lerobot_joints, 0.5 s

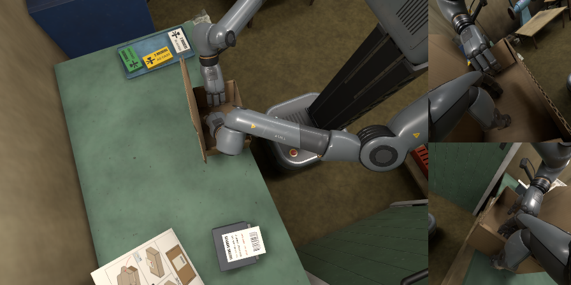R joints 23 33 -33 90 67 -66 -50, 537 -115 831, 1 0 -100, 20 98 0, 46, tips 17 18 124, 27 80 124, 6 81 125, -15 78 121. L joints 42 23 -49 68 77 -60 -57, 575 15 818, 0 -1 -100, -3 100 -1, 50, tips 17 -14 123, 27 -79 124, 6 -80 124, -16 -81 121. Torso joints 743. Base. Camera 699 296 1657, -10 -28 -96, -93 36 -1
{"right_j1.pos": 22.9, "right_j2.pos": 32.6, "right_j3.pos": -33.5, "right_j4.pos": 90.3, "right_j5.pos": 66.9, "right_j6.pos": -65.7, "right_j7.pos": -49.8, "right_grip.pos": 48, "right_thumb_x.pos": 17.1, "right_thumb_y.pos": 17.6, "right_thumb_z.pos": 123.6, "right_index_x.pos": 26.6, "right_index_y.pos": 79.9, "right_index_z.pos": 124.3, "right_middle_x.pos": 5.6, "right_middle_y.pos": 80.6, "right_middle_z.pos": 125.0, "right_ring_x.pos": -15.3, "right_ring_y.pos": 77.8, "right_ring_z.pos": 121.1, "left_j1.pos": 42.3, "left_j2.pos": 22.6, "left_j3.pos": -49.1, "left_j4.pos": 68.3, "left_j5.pos": 77.4, "left_j6.pos": -60.0, "left_j7.pos": -56.8, "left_grip.pos": 52, "left_thumb_x.pos": 16.8, "left_thumb_y.pos": -13.7, "left_thumb_z.pos": 122.8, "left_index_x.pos": 26.5, "left_index_y.pos": -79.4, "left_index_z.pos": 124.4, "left_middle_x.pos": 5.6, "left_middle_y.pos": -80.2, "left_middle_z.pos": 124.2, "left_ring_x.pos": -15.6, "left_ring_y.pos": -80.5, "left_ring_z.pos": 121.0, "t1.pos": 742.8, "forward.pos": 0.0, "left.pos": 0.0, "turn_left.pos": 0.0}

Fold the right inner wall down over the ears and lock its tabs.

{"right_j1.pos": 23.0, "right_j2.pos": 32.8, "right_j3.pos": -33.1, "right_j4.pos": 89.2, "right_j5.pos": 67.8, "right_j6.pos": -65.8, "right_j7.pos": -50.9, "right_grip.pos": 42, "right_thumb_x.pos": 17.1, "right_thumb_y.pos": 23.8, "right_thumb_z.pos": 123.6, "right_index_x.pos": 26.3, "right_index_y.pos": 79.9, "right_index_z.pos": 124.3, "right_middle_x.pos": 5.6, "right_middle_y.pos": 79.8, "right_middle_z.pos": 125.0, "right_ring_x.pos": -15.4, "right_ring_y.pos": 79.1, "right_ring_z.pos": 121.1, "left_j1.pos": 42.5, "left_j2.pos": 21.4, "left_j3.pos": -49.6, "left_j4.pos": 65.2, "left_j5.pos": 77.5, "left_j6.pos": -59.4, "left_j7.pos": -58.1, "left_grip.pos": 52, "left_thumb_x.pos": 18.8, "left_thumb_y.pos": -15.7, "left_thumb_z.pos": 123.8, "left_index_x.pos": 26.5, "left_index_y.pos": -80.5, "left_index_z.pos": 124.7, "left_middle_x.pos": 5.6, "left_middle_y.pos": -84.9, "left_middle_z.pos": 126.2, "left_ring_x.pos": -15.6, "left_ring_y.pos": -80.9, "left_ring_z.pos": 121.0, "t1.pos": 741.9, "forward.pos": 0.0, "left.pos": 0.0, "turn_left.pos": 0.0}
